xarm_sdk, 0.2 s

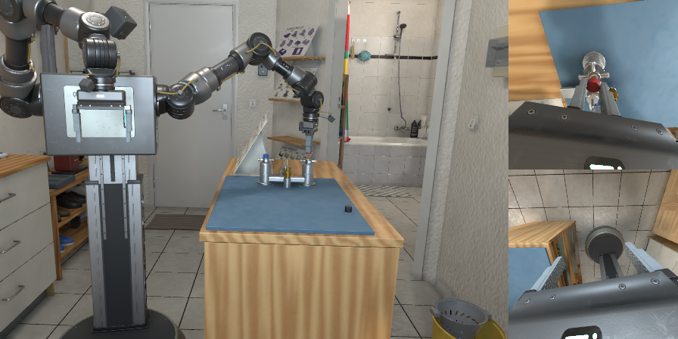R 452 61 1144, 0 0 -100, 0 -100 0, 110. L -61 793 1024, -1 0 -100, 87 -50 0, 24. Base. Camera 1538 242 1292, -96 19 -21, 19 98 3
right.set_servo_cartesian([452.4, 61.3, 1143.6, 180.0, 0.0, 0.0])
right.set_gripper_position(850)
left.set_servo_cartesian([-61.0, 793.0, 1023.9, -179.7, 0.5, 60.1])
left.set_gripper_position(183)
base.move(0.0, 0.0, 0.0)

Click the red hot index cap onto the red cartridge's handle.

right.set_servo_cartesian([452.3, 61.4, 1143.6, 180.0, 0.0, 0.0])
left.set_servo_cartesian([-59.9, 793.0, 1022.5, -179.8, 0.5, 60.1])
left.set_gripper_position(2)
